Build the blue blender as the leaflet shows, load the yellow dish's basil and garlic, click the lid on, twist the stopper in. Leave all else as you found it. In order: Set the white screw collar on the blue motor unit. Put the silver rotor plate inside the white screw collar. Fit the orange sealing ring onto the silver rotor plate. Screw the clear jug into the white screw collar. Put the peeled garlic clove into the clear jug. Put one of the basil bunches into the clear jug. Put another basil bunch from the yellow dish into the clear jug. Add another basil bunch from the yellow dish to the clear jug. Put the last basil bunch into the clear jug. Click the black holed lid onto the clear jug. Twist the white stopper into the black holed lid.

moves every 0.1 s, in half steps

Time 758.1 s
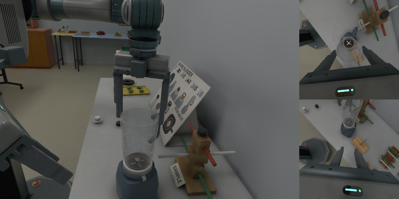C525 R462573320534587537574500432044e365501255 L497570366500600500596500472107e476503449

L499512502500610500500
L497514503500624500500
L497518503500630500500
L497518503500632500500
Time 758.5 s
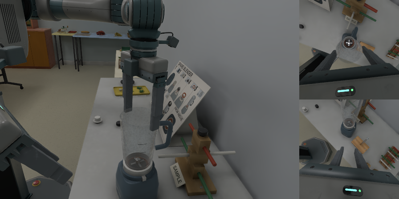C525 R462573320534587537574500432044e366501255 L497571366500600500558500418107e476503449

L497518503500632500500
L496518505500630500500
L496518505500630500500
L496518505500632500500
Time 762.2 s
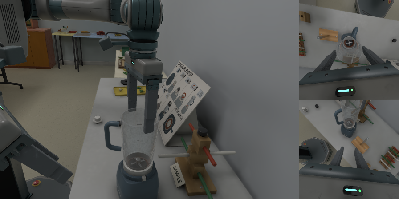C525 R462573320534587537574500432044e366501255 L497571365500600500459500591107e476503448

hold
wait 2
L497522503500508500500
L497524503500510500500
L497526503500518500500
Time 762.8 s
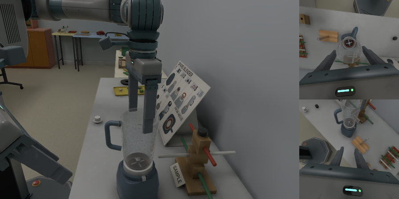C525 R462573320534587537574500432044e366501255 L497571365500600500462500592107e476503448

L497526503500526500500
L497526503500530500500
L497526503500530500500
L497526503500524500500
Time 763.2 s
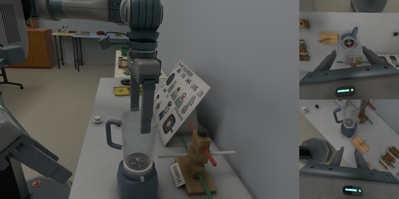C525 R462573320534587537574500432044e366501255 L497571365500600500471500596107e476503448

hold
hold
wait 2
L497512503500500500500
L497502503500494500500
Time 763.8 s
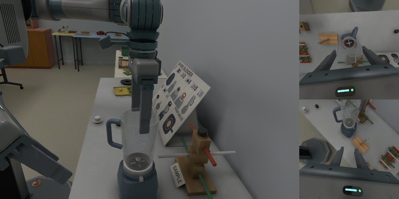C525 R462573320534587537574500432044e366501255 L497571365500600500475500597107e476503448

L497500503
L497500503500494500521
hold
hold
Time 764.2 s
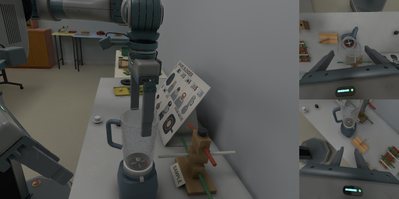C525 R462574319534587537574500432044e365501255 L497572365500600500472500596128e476503448

hold
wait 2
L497498503
hold
hold
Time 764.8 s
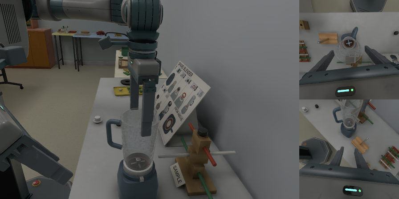C525 R462573320534587537574500432044e365501255 L497571365500600500472500596128e476503448

L497472503
L498446506
L494426523498494499500
L488424547498486499500
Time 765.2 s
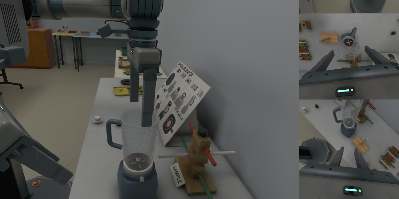C525 R462573319534587537574500432044e365501255 L497564367501600500471500596128e476499449

L478444580498474496500
L474466608497464495460
L470486628497456495460
L468496637497452495460
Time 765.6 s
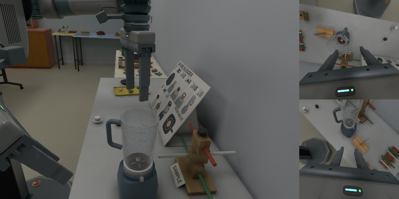C525 R462573320534587537574500432044e365501255 L493558383504600499452503588088e480495466

L466500640498452496460
L465504641498452496460
L465510644498452496485
L465516647498452496500
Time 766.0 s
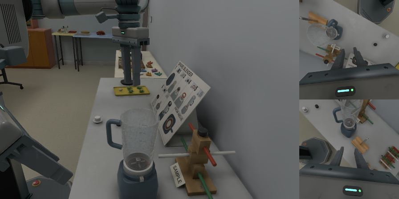C525 R462573319534587537574500432044e365501255 L488559405508600498431507572036e480494489

L465522644495452496500
L466526640494452498500
L467530633491452498500
L468532628490452500500
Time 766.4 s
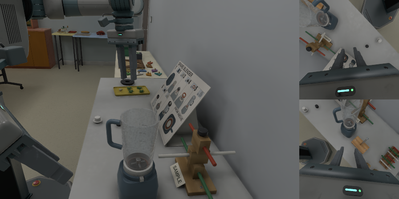C525 R462573320534587537574500432044e365501255 L483563428511599497415511551036e476498512

L467536626488452498500
L470538625488452498500e437532634
L469544627488452498500e428528632
L470546628488452498500
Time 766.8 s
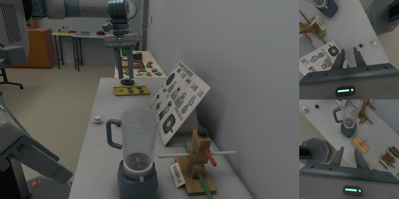C525 R462573320534587537574500432044e365500255 L478570448513599493404515525036e466503534

L479548627488454498500
L489550628488454498500
L500552629488454498500
L505554633488452498500
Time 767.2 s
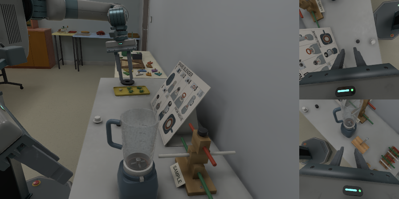C525 R462573320534587537574500432044e365501255 L477578468516598490401516499036e450508555

L504556637490452497500
L496556641490454497500
L486556644490454497500
L475554645490454497500
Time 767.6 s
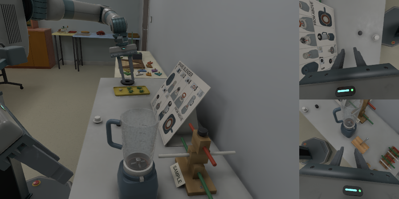C525 R462573320534587537574500432044e365501255 L477587491520597489405517472036e428511572

L463552640490452497500
L453548637488452498500
L444546629488452498500
L440542624490454497500
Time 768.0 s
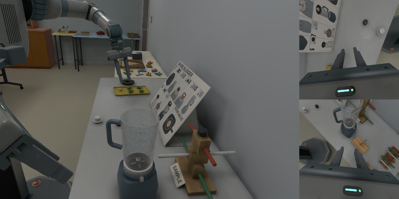C525 R462573320534587537574500432044e365501255 L469596512524596488417515447036e404509583

L435538617490454497500
L436536613488454496500e374462521
L445538615487452497500e386468513
L455542621487452497500
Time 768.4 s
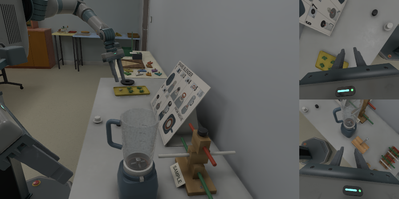C525 R462573320534587537574500432044e366501255 L460602531529595489434512426036e383502587

L464546626488452498500
L468548628490454497500
L468548631490454497500
L468548631490454497500e453486498
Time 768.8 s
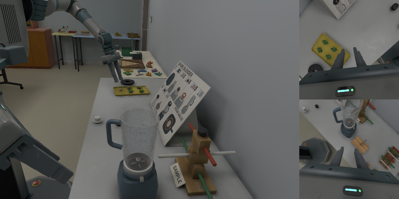C525 R462573320534587537574500432044e366501255 L455610552533594491455507411036e371498587

L468548631490452497500e460490498
L469548630490452497500e473496498
L471550621490456497500e486502499
L475552606491462498500
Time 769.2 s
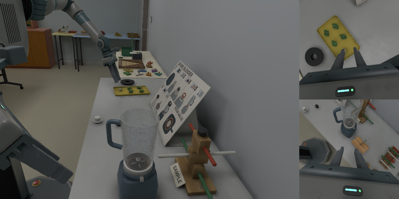C525 R462573320534587537574500432044e366500255 L451617570536593493477502403036e365497587

L482548573494474498500
L488538540
L496524515
L499514504
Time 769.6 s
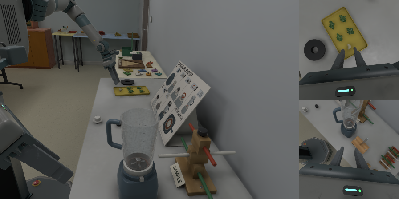C525 R462573320534587537574500432044e366501255 L449625579538592495488499401036e367498587

hold
hold
hold
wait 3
L498498496
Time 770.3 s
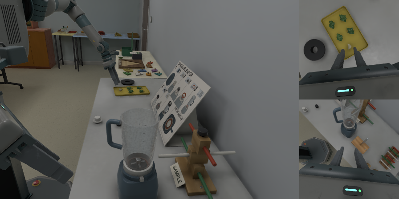C525 R462573320534587537574500432044e366501255 L449625579538593495488500401036e368499587

L499498494
hold
hold
hold
L507506498
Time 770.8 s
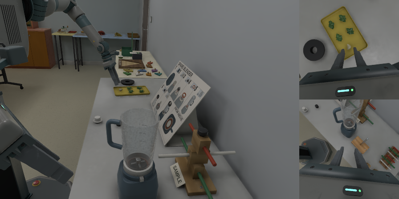C525 R462573320534587537574500432044e366501255 L449625579538593495488500401036e368499587

L519516495502502501500
L531530494
L533540494
L525544495
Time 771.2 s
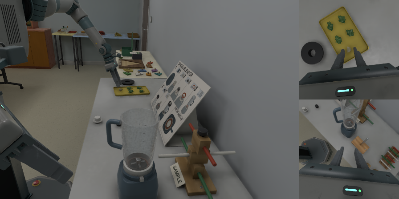C525 R462573320534587537574500432044e366501255 L453629578537593495487500401036e374502587

L514544496
L504536498
L500526500
L497514500
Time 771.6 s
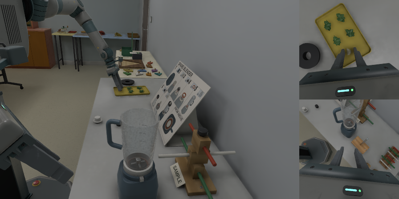C525 R462573320534587537574500432044e366501255 L455636577537593495487500401036e380505587

L497506500
hold
L498498499500502500497
L498498499500500500496
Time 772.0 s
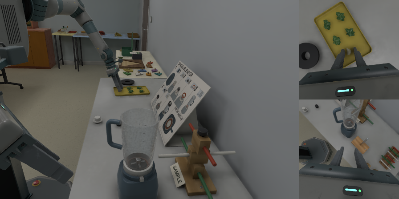C525 R462573320534587537574500432044e366501255 L455637578537593495487500401033e381505587

L498498499500500500497
hold
L500498500500500500497
hold
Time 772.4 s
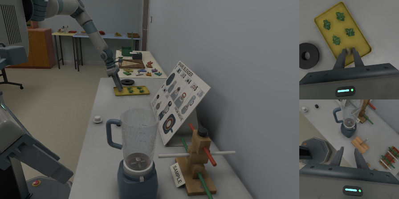C525 R462573320534587537574500432044e366501255 L455637578537593495487500401027e381505587

L500498500500500500497
hold
L498498499500500500497
hold
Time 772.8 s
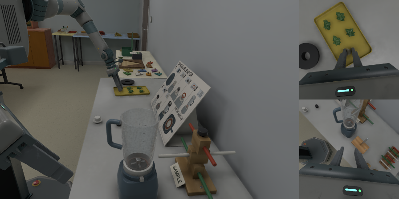C525 R462573320534587537574500432044e366501255 L455637578537593495487500401021e381505587

L497498500500500500497
hold
L497498500500500500497
hold
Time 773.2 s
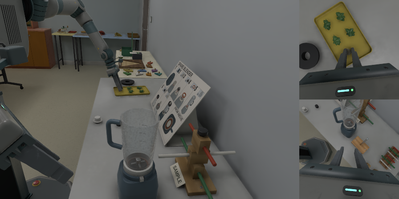C525 R462573320534587537574500432044e366501255 L455637578537593495487500401018e381505587

hold
L498498499
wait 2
L498486499
L498474496
L501458483
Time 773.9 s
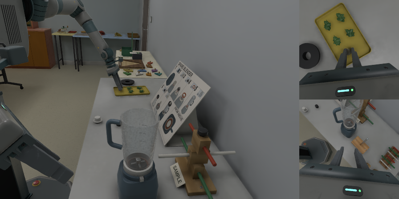C525 R462573320534587537574500432044e366501255 L455635577537593495487500401018e380505587

L505446463
L514436426500500503500
L519430394501500506500
L524428370502500507500
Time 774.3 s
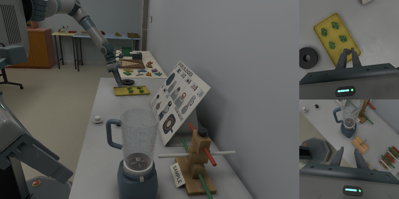C525 R462573320534587537574500432044e366501255 L457625565535594495487500401018e376503587

L525428358502500507500
L528428352502500507500
L528428352499500507500
L528426352499500507500
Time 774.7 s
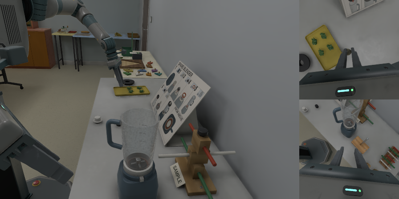C525 R462573320534587537574500432044e366501255 L462614542531595496487500401018e381504587

L528428352499502507500
L531430355501502508500
L538434358501500508500e635520471
L547434360501500508500e651514458
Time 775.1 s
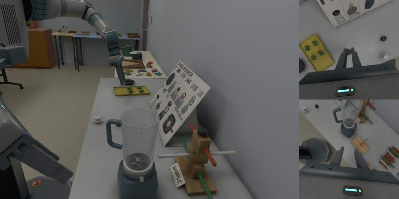C525 R462573320534587537574500432044e366501255 L468603518527596497487500401018e398508584

L553434360501500508500e664500445
L551432356
L545428350502500507500
L530424346501500508500
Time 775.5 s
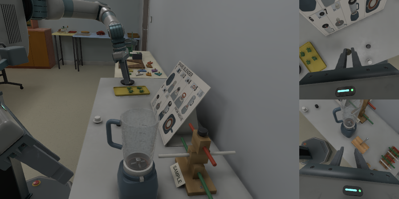C525 R462573320534587537574500432044e366501255 L476592495523597498487501401018e424508575

L517422343501500508500
L503422345499500507500e645468389
L495420348499500507500
L498422351499500507500
